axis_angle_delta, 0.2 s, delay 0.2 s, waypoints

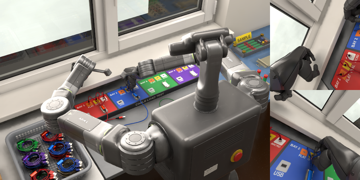R 622 -89 49, 11 10 -99, 99 -10 10, 0, tips 15 38 107, 19 53 109, 7 45 62, -10 43 56, -22 42 51. L 687 122 119, 20 23 -95, -87 49 -6, 5, tips 17 -32 106, 18 -61 108, 7 -43 74, -10 -40 66, -21 -39 59. Base. Camera -482 551 1160, 64 -39 -67, -52 -85 0

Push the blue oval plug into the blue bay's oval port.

right position: -0.1 -0.2 -0.2; thumb: 0.5 1.6 -1.0; index: 0.4 -1.6 -1.2; middle: 0.0 0.0 0.0; ring: 0.0 0.0 0.0; little: 0.1 -0.1 0.1
left position: 0.0 -0.1 0.0; gripper: 0.5; thumb: 0.1 0.0 0.0; index: 0.0 0.0 0.0; middle: 0.0 0.0 0.0; ring: 0.0 0.0 -0.1; little: 0.0 0.0 0.0
base: 0.0 0.0 0.0
